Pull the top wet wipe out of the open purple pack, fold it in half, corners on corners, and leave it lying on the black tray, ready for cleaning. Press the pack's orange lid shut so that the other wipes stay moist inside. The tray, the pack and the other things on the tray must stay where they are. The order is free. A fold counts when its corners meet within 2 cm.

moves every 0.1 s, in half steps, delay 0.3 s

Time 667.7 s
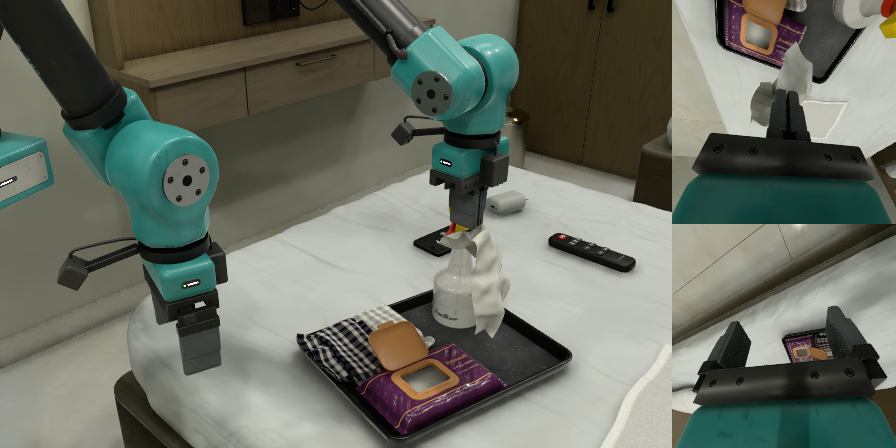C526 R455613407500600500453500588094 L538604459500600499575500566002

hold
hold
hold
hold
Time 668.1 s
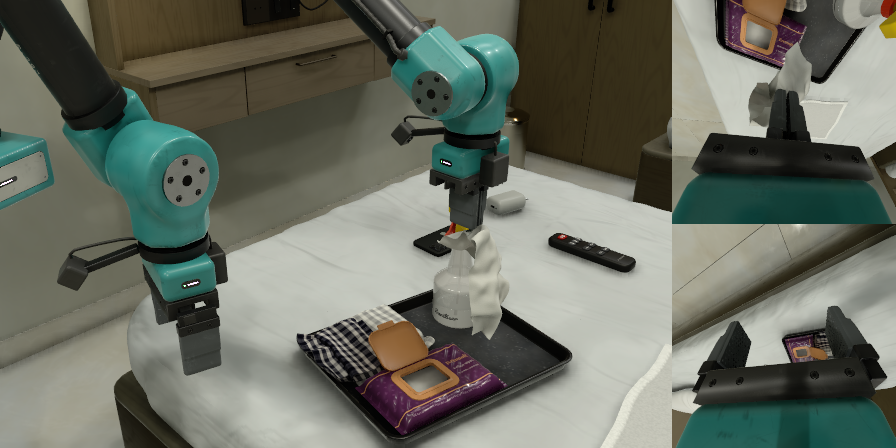C526 R455613407500600500453500588094 L538604459500600499575500566002

hold
hold
hold
hold
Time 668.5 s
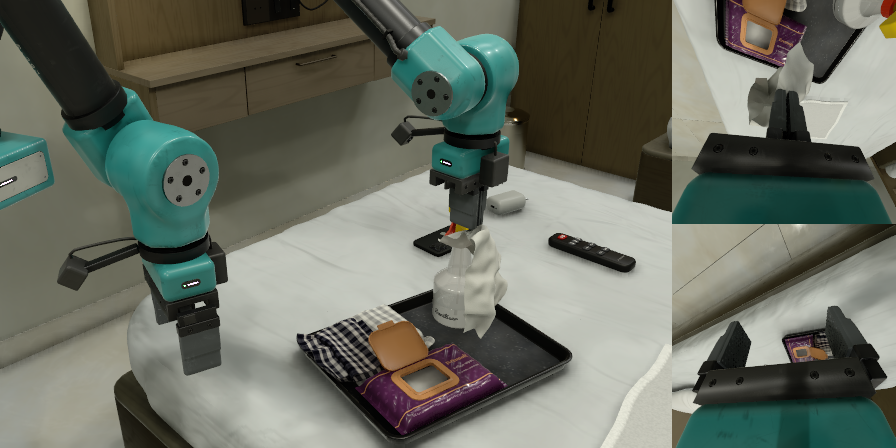C526 R455613407500600500453500588094 L538604459500600499575500566002

hold
hold
hold
hold
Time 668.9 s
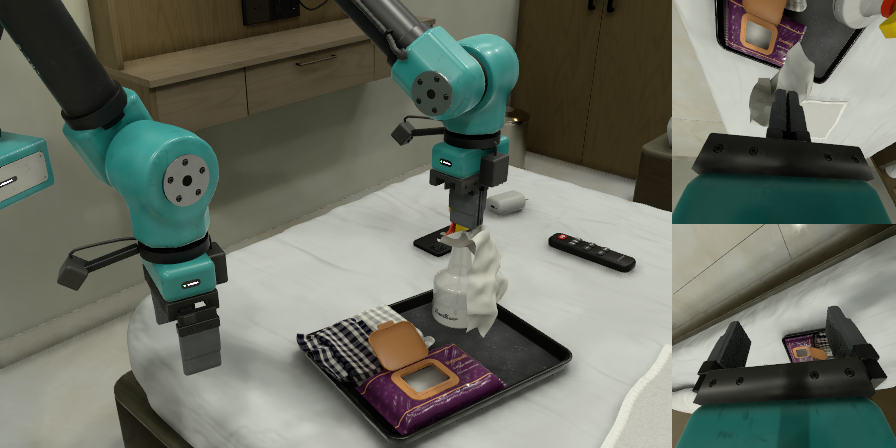C526 R455613407500600500453500588094 L538604459500600499575500566002

hold
hold
hold
hold
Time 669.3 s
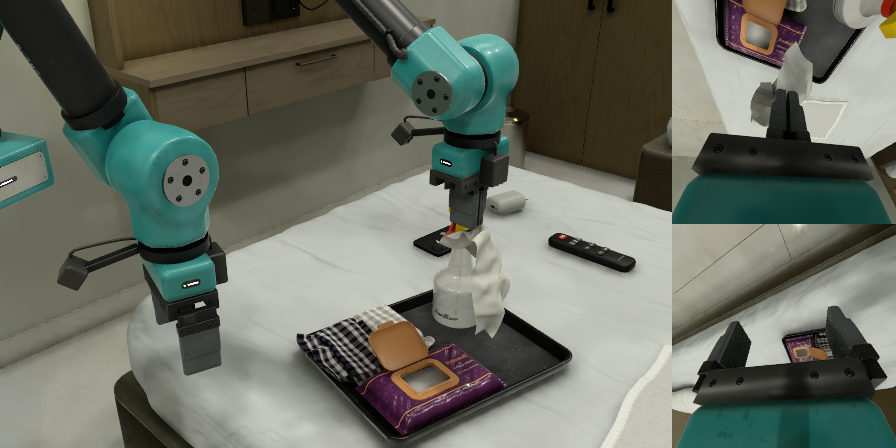C526 R455613407500600500453500588094 L538604459500600499575500566002

hold
hold
hold
hold
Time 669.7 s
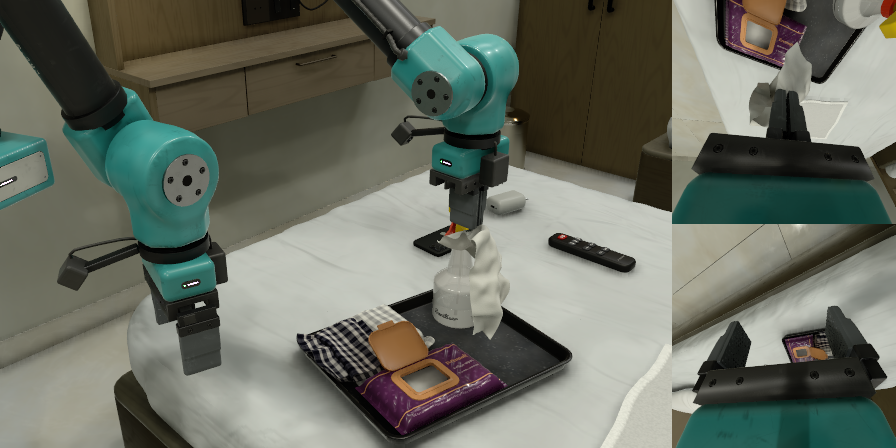C526 R455613407500600500453500588094 L538604459500600499575500566002

hold
hold
hold
hold
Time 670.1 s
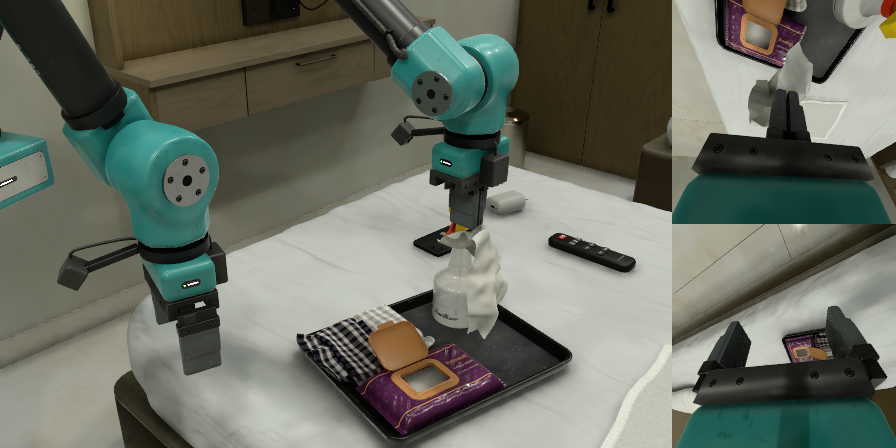C526 R455613407500600500453500588094 L538604459500600499575500566002

hold
hold
hold
hold
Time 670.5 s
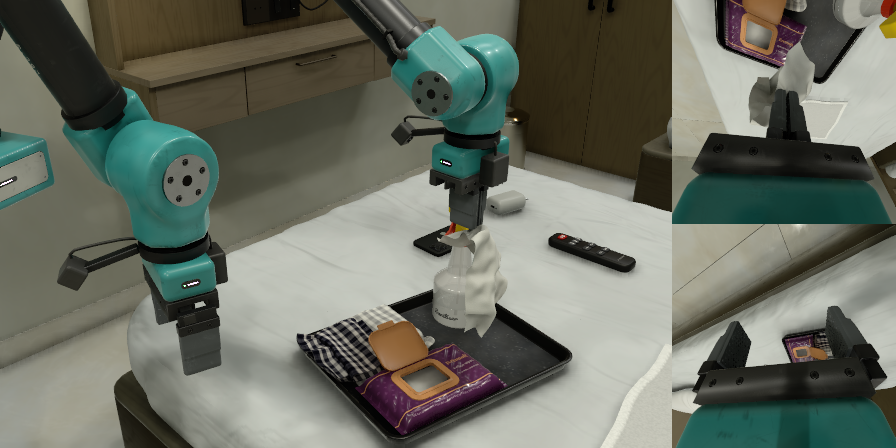C526 R455613407500600500453500588094 L538604459500600499575500566002

hold
hold
hold
hold
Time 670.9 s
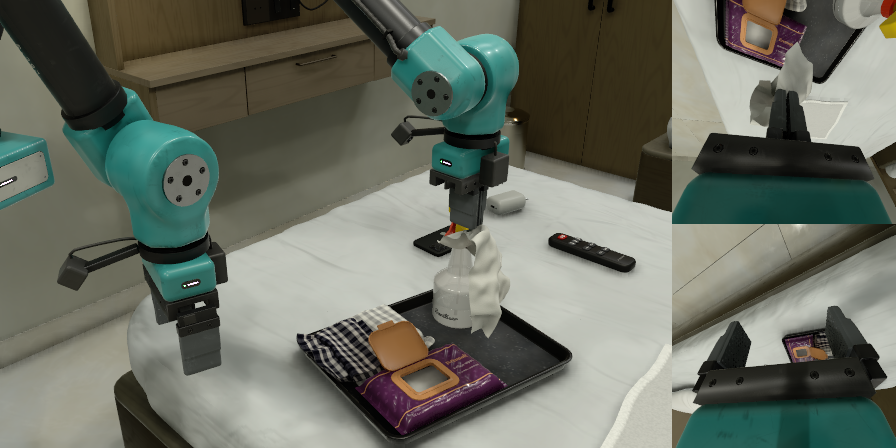C526 R455613407500600500453500588094 L538604459500600499575500566002

hold
hold
hold
hold
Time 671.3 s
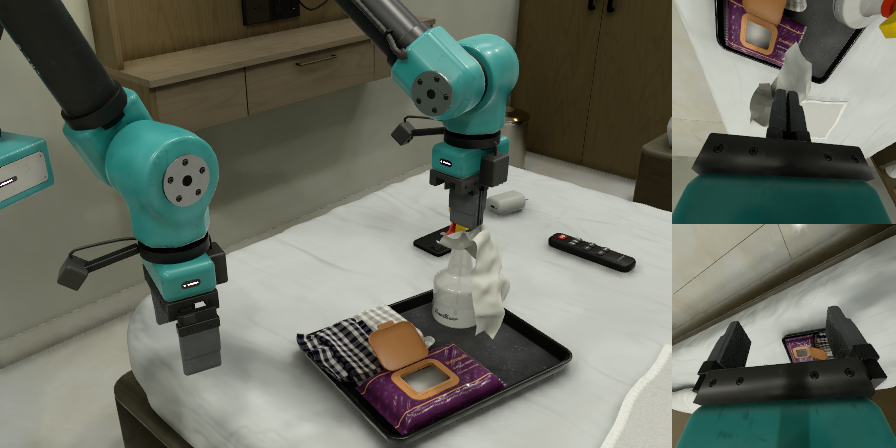C526 R455613407500600500453500588094 L538604459500600499575500566002

hold
hold
hold
hold
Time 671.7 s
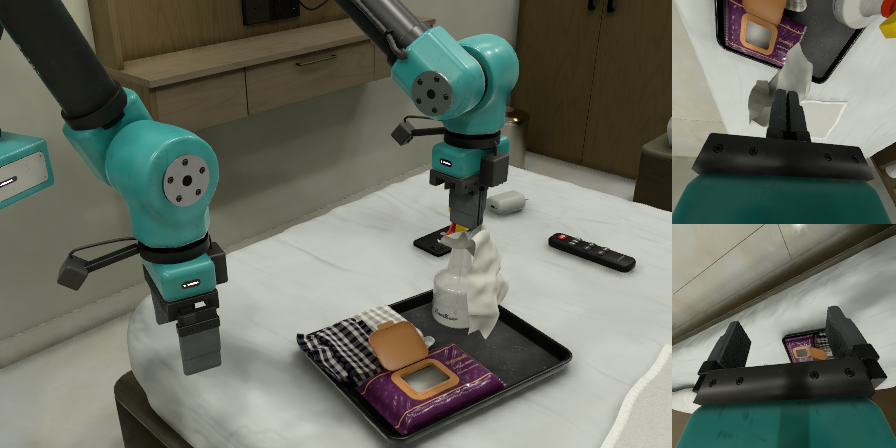C526 R455613407500600500453500588094 L538604459500600499575500566002

hold
hold
hold
hold
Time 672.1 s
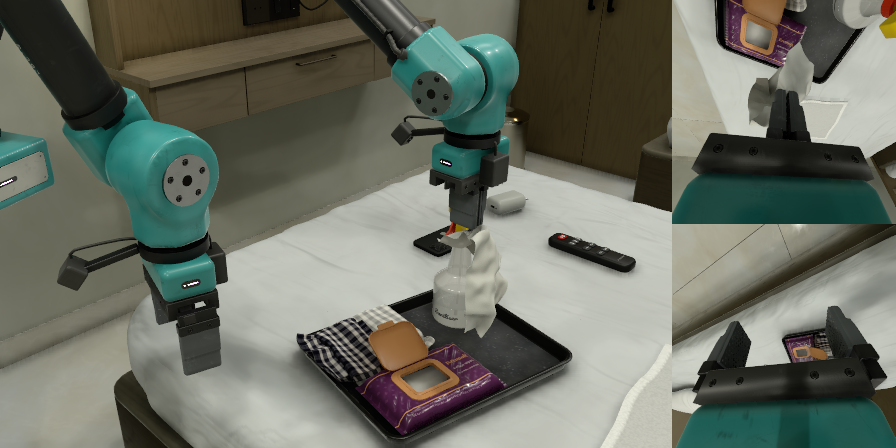C526 R455613407500600500453500588094 L538604459500600499575500566002

L492488492500486500500
L486474483500472500500
L482466477500466500500
L482466477500464500500
L482466477500464500500
L481466480500464502500
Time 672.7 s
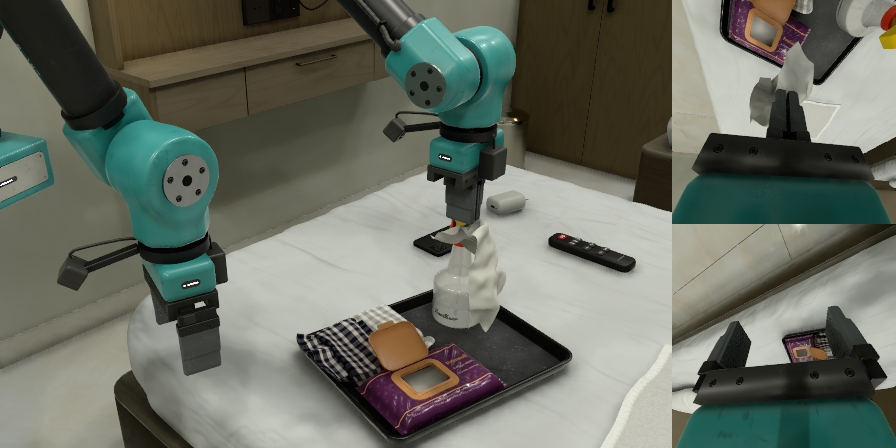C526 R455613407500600500453500588094 L536601456500600499565500576002

L480466478500462502500
L482466476500462500500
L482466477500464500500
L480468478500464500500
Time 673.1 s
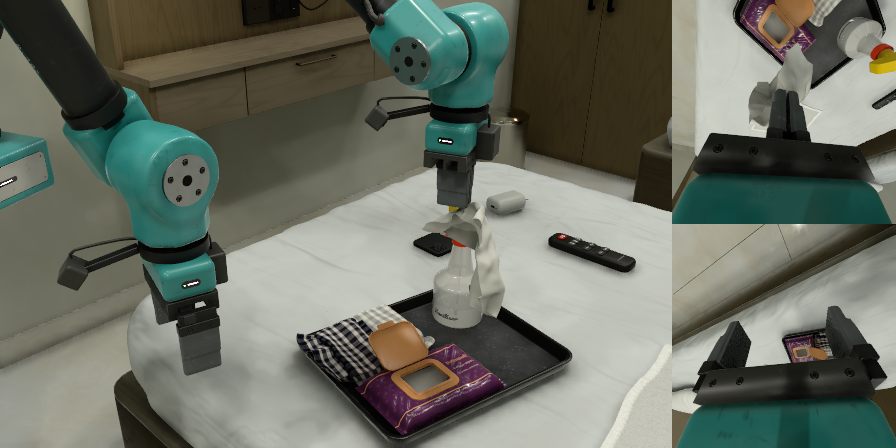C526 R455613407500600500453500588094 L532593451500600500542500591002

L481468480500464500500
L483464479500464500500
L482466477500464500500
L482468477500464500500
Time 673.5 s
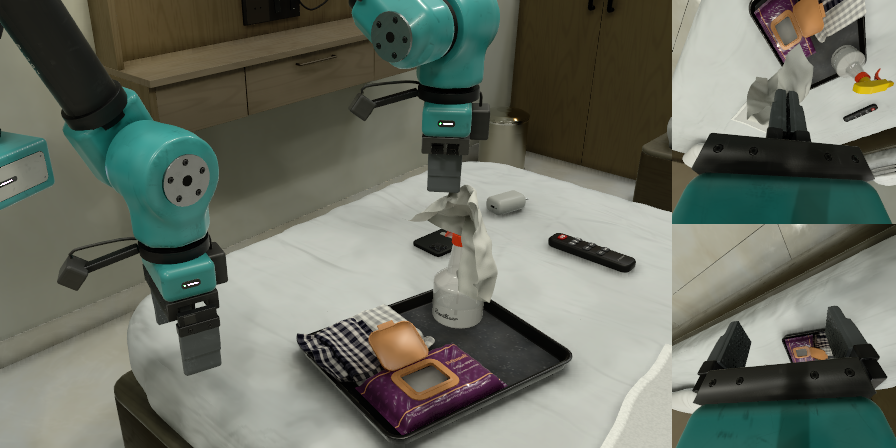C526 R455613407500600500453500588094 L528586446500600500514500599002

L482468477500464500500
L485472481500468500500
L491482490500482500500
hold
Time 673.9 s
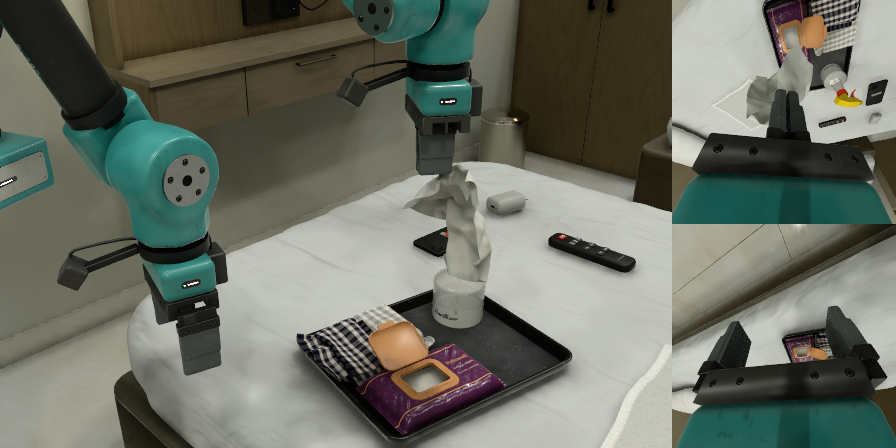C526 R455613407500600500453500588094 L524578441500600500486500599002

hold
L500500500500500500500
hold
hold
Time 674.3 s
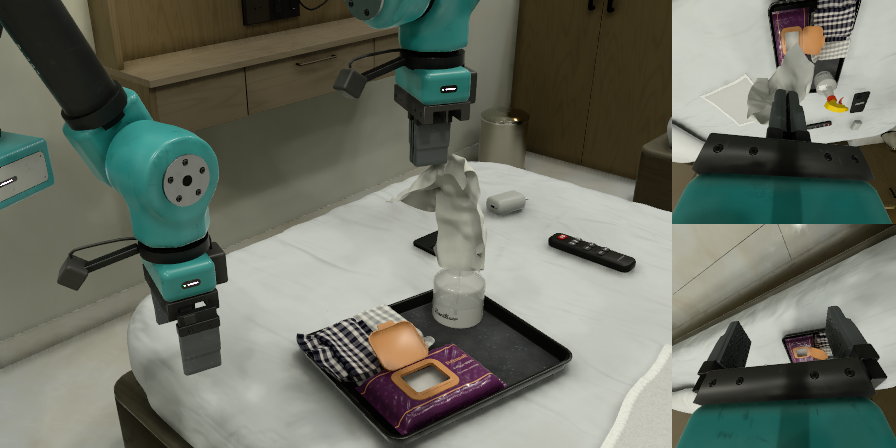C526 R455613407500600500453500588094 L522575440500600500475500597002

hold
hold
R500500502
R504504507503500497500
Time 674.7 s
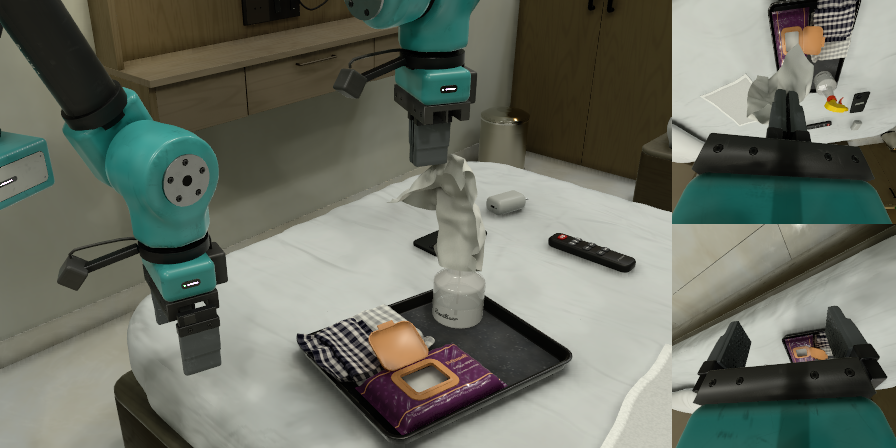C526 R455613407500600500453500588094 L522575440500600500475500597002

R510508514507500494500
R516510523511500493500
R522512532514500490500
R527514537519500485500
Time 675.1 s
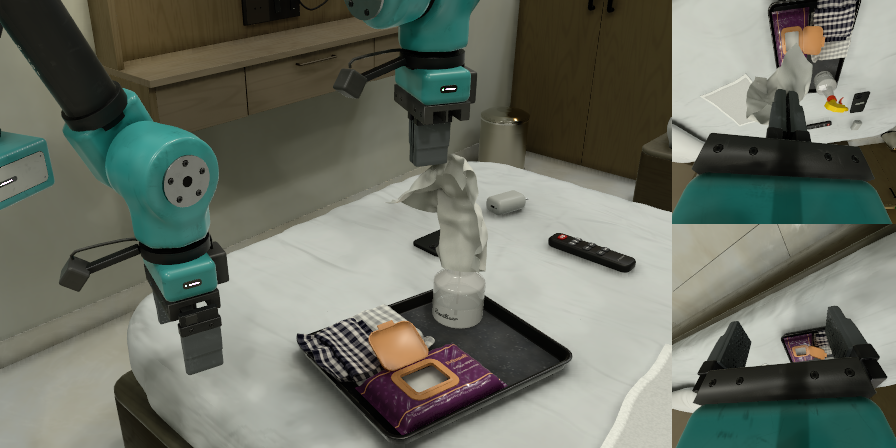C526 R456614409501600502453499588094 L522575440500600500475500597002

R532514542520500481500
R538514547522500478500
R543514552525502476500
R549510550527502473500
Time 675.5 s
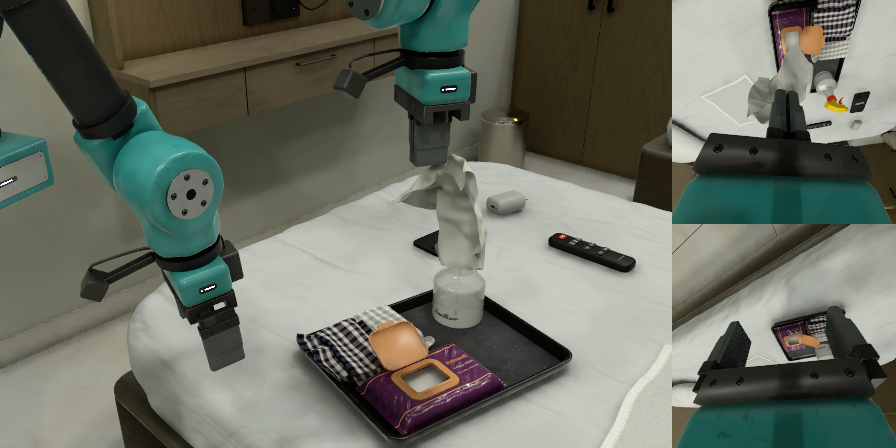C526 R461617416510599514453493588094 L522575440500600500475500597002

R553506551526504469500
R555502549525506465500
R558498544524506463500
R556494538522506462500
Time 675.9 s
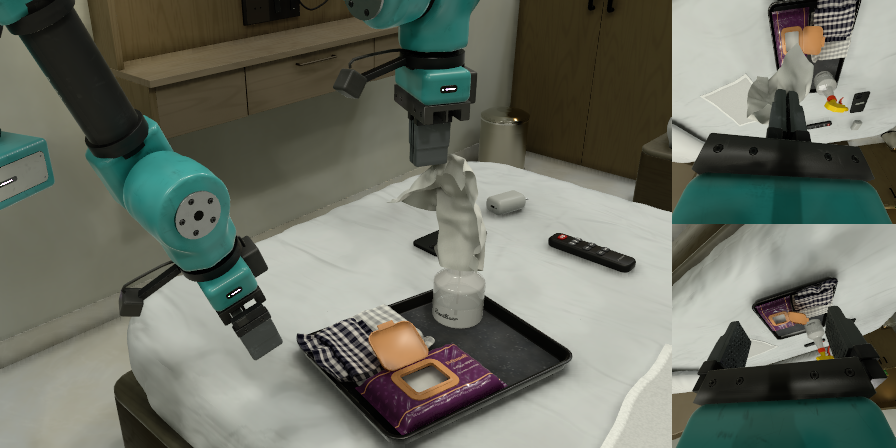C526 R471620427528591531452486586094 L522575440500600500475500597002

R557490534519510460500
R556486528517512459500
R550484519515512459500
R546480512513514460500
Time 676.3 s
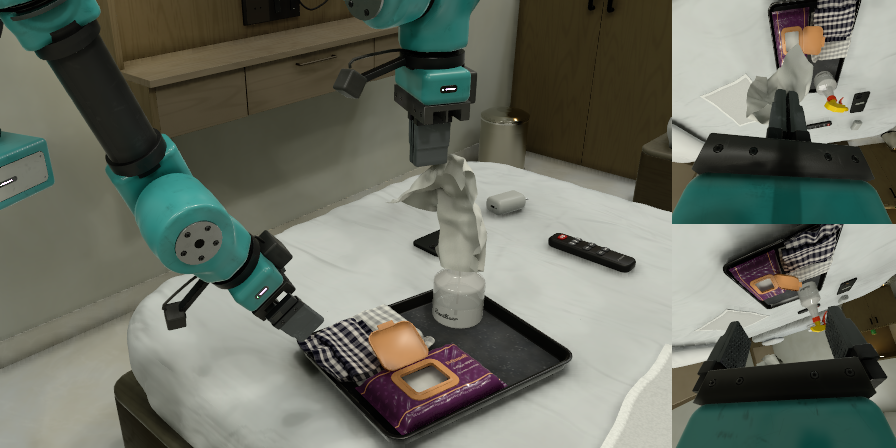C526 R484619436553573543452484586094 L522575440500600500475500597002

R541480507511516460500
R535480502508516463500
R528480496506516466500
R521480493505516468500
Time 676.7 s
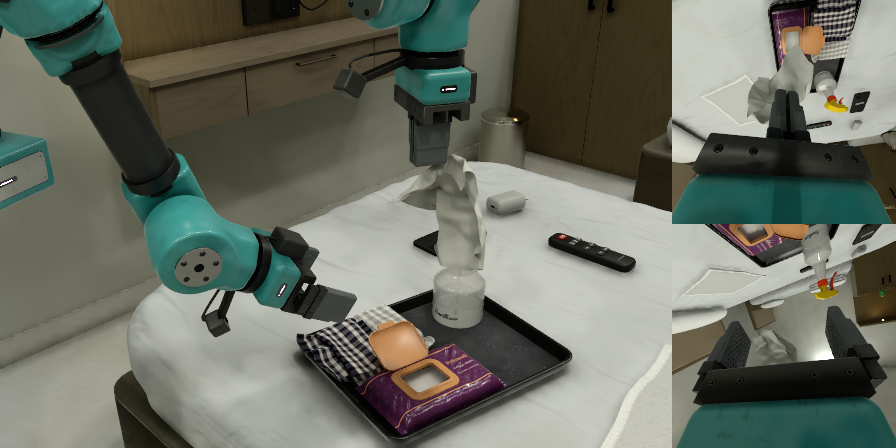C526 R495615440576548543457489589094 L522575440500600500475500597002

R519482492503514470500
R512484491500514475500
R508488490499512480500
R506488492500510482500
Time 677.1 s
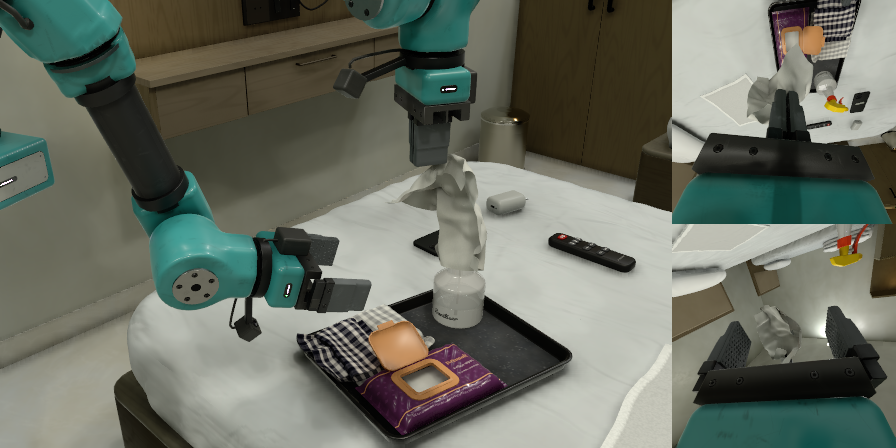C526 R500610439590525535466495594094 L522575440500600500475500597002

R504492493501508487500
R501494498500506492500
hold
R500500500
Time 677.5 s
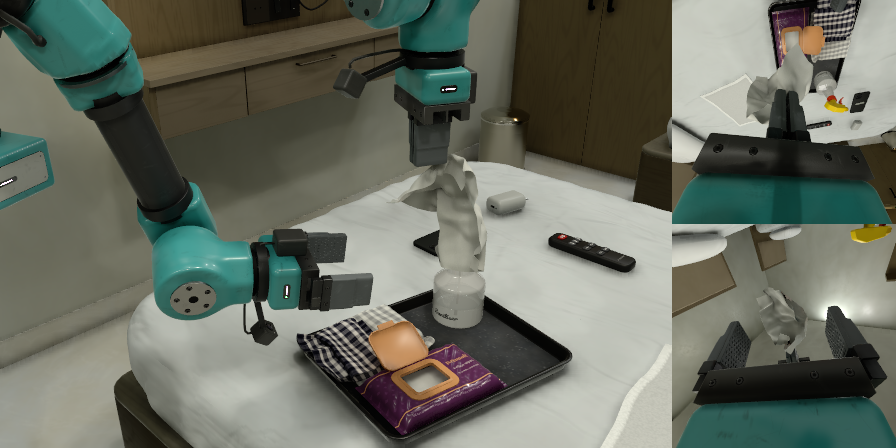C526 R502608437596512527473499596094 L522575440500600500475500597002

hold
hold
R518506500501500496500
R537510500503500493497
R545514500503500493500
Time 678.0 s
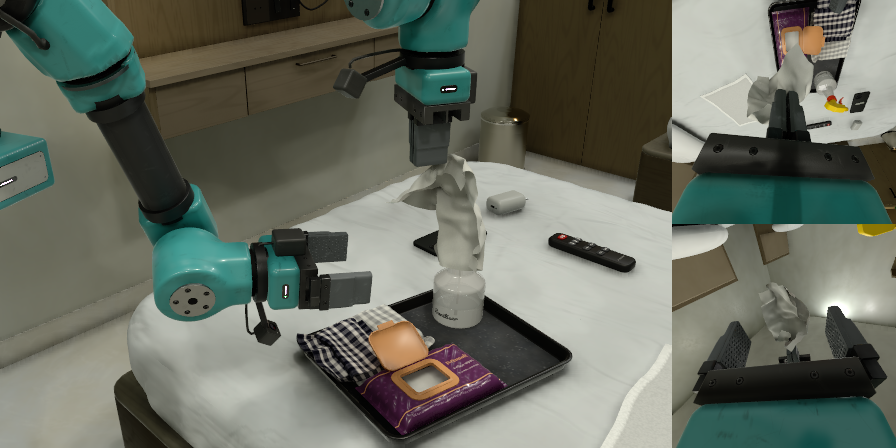C526 R502607437596509525475500597094 L522575440500600500475500597002

R547514499502500491500
R548514501503500493497
R548512501501500494500
R546506504501500496497
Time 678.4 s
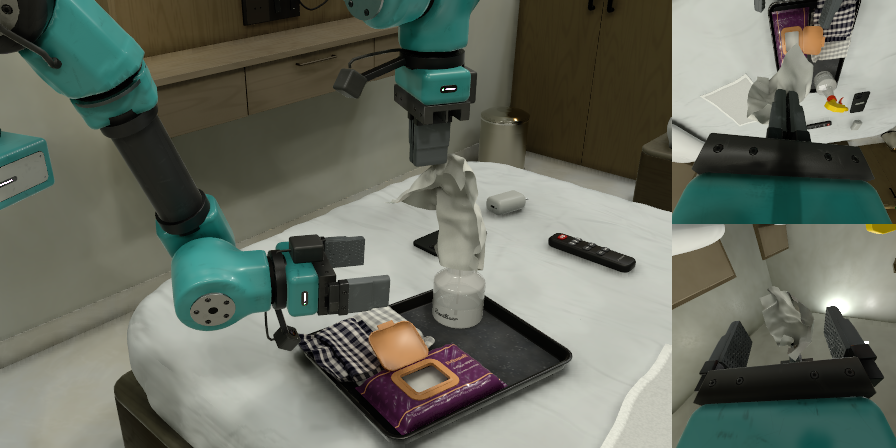C526 R509609437597505525475500597091 L522575440500600500475500597002

R545504508
R544500510500500500497
R543502508
R541498509500500500497
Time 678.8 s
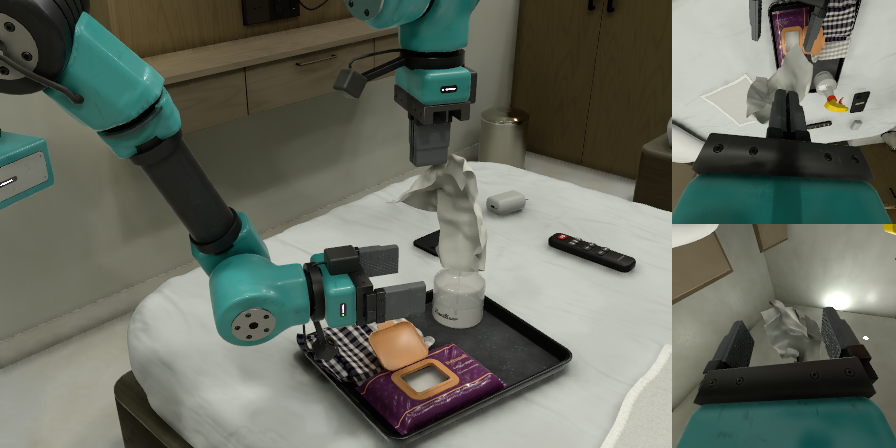C526 R520612437597500525475500597085 L522575440500600500475500597002

R542500511
R539500509500500500497
R535500508
R519498504
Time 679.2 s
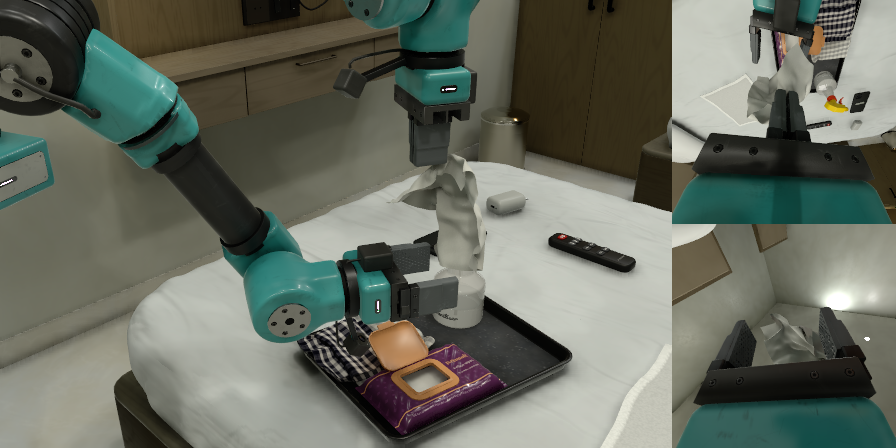C526 R529612439597500525475500597079 L522575440500600500475500597002

hold
hold
R500500500500500500497
hold
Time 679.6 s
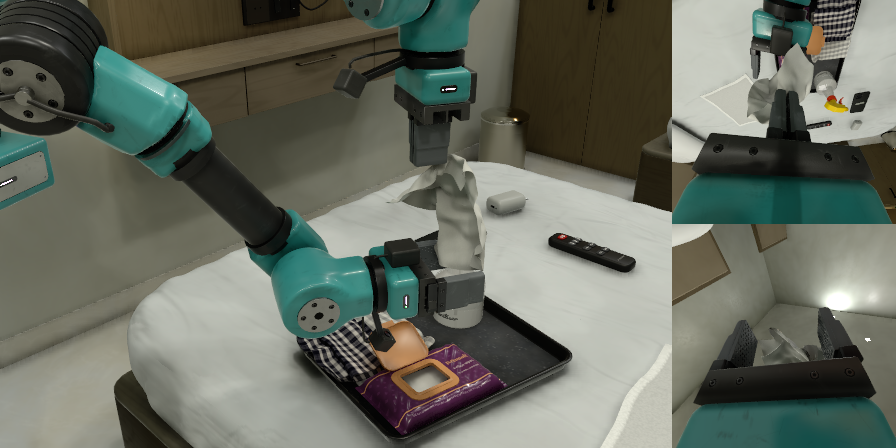C526 R537611441597499525475500597076 L522575440500600500475500597002

R500502500500500500497
hold
R500500500500500500497
hold
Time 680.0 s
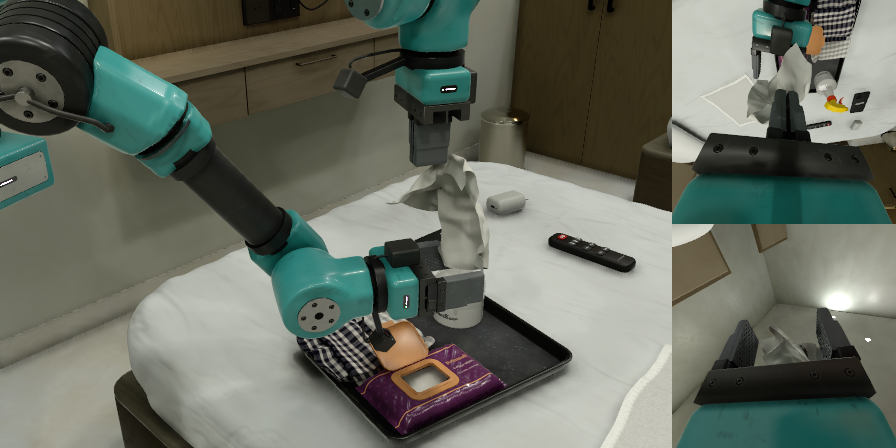C526 R537611441597499525475500597073 L522575440500600500475500597002

R500500500500500500497
R500500500
R500500500500500500497
hold
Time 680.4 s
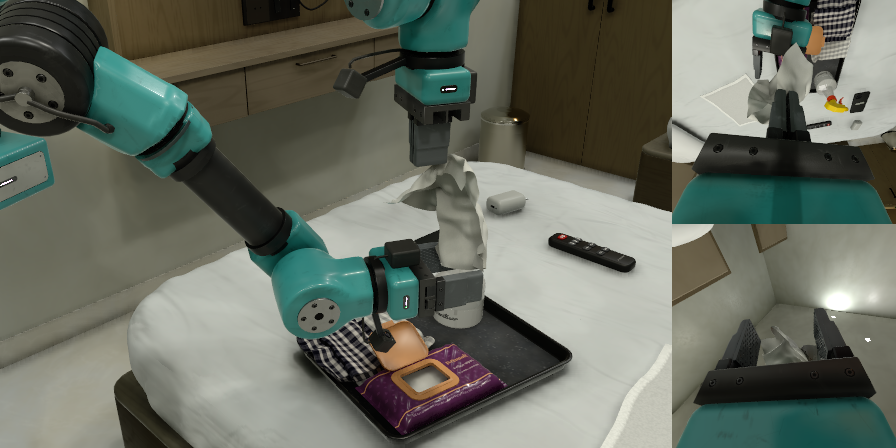C526 R537611441597499525475500597067 L522575440500600500475500597002

R500500500500500500497
hold
R500500500500500500497
hold
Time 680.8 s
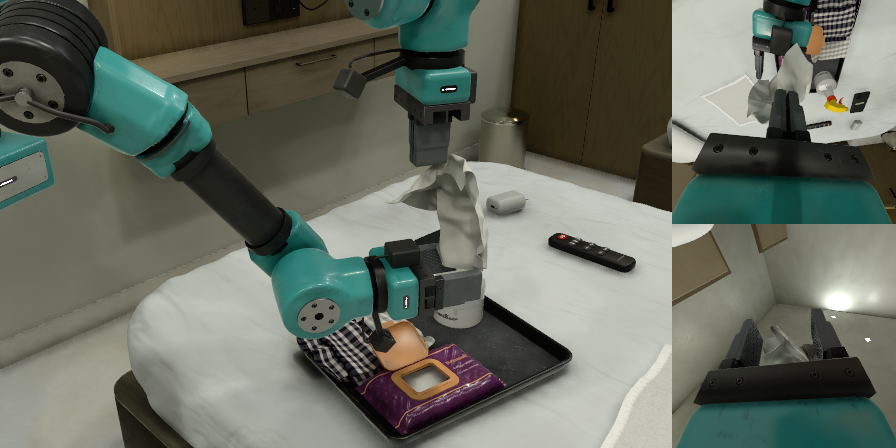C526 R537612441597499525475500597058 L522575440500600500475500597002

R500500500500500500497
hold
R500500500500500500497
hold
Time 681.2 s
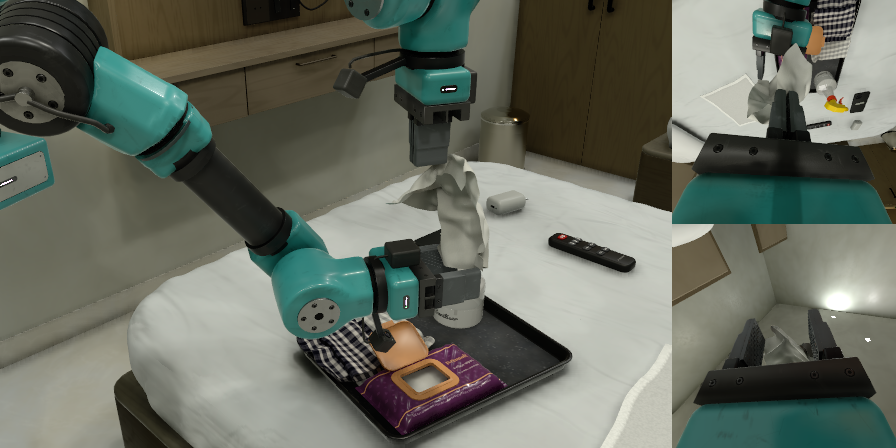C526 R537612441597499525475500597055 L522575440500600500475500597002

R500500500500500500497
hold
R500500500500500500497
hold
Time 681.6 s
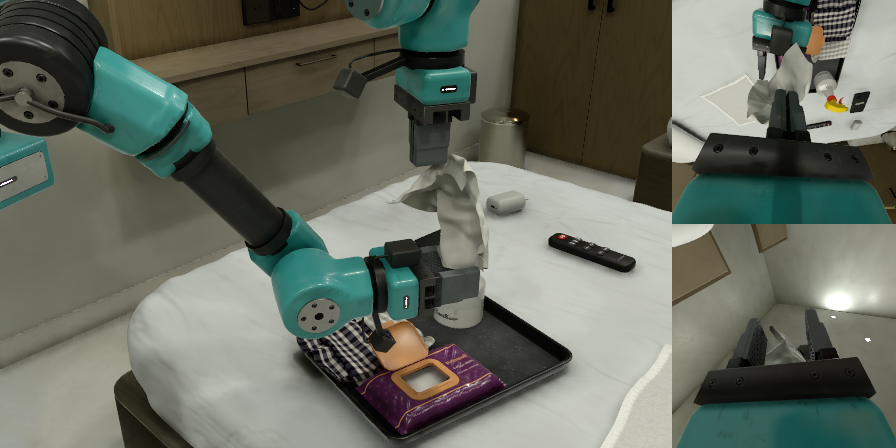C526 R537612441597499525475500597050 L522575440500600500475500597002

R500500500500500500497
hold
R500500500500500500497
hold
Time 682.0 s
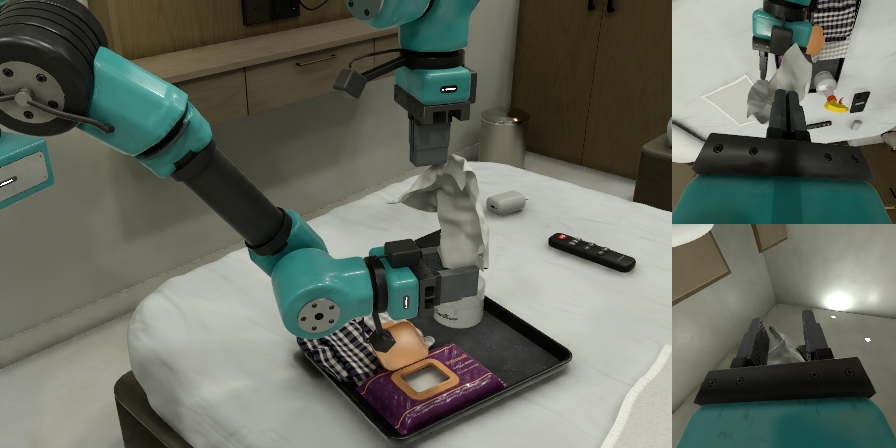C526 R537612441597499525475500597044 L522575440500600500475500597002

R500500500500500500497
hold
R500500500500500500497
hold
